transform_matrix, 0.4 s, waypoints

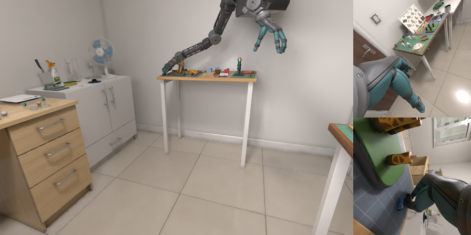R 484 -604 833, 57 -42 -71, 60 80 1, 1, tips 15 35 124, 16 58 126, 6 44 69, -10 40 60. L 272 409 1039, 7 -4 -100, 27 -96 6, 96, tips 15 12 123, 21 -106 124, 4 -106 125, -13 -107 122. Base. Camera 970 1143 1063, -30 -89 -34, -94 34 -3
right matrix: -0.562 0.604 0.565 0.484 0.437 0.797 -0.418 -0.604 -0.703 0.012 -0.711 0.833; gripper: 0.001; thumb: 0.015 0.035 0.124; index: 0.016 0.058 0.126; middle: 0.006 0.044 0.069; ring: -0.010 0.040 0.060
left matrix: 0.960 0.272 0.074 0.272 0.275 -0.961 -0.040 0.409 0.060 0.059 -0.996 1.039; gripper: 0.096; thumb: 0.015 0.012 0.123; index: 0.021 -0.106 0.124; middle: 0.004 -0.106 0.125; ring: -0.013 -0.107 0.122
base: 0.000 0.000 0.000

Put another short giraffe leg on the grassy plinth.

right matrix: -0.607 0.609 0.511 0.476 0.460 0.794 -0.398 -0.604 -0.647 -0.007 -0.762 0.853; gripper: 0.000; thumb: 0.016 0.040 0.123; index: 0.017 0.050 0.124; middle: 0.006 0.044 0.065; ring: -0.010 0.041 0.058
left matrix: 0.960 0.272 0.073 0.272 0.275 -0.961 -0.040 0.409 0.060 0.059 -0.996 1.039
base: 0.000 0.000 0.001
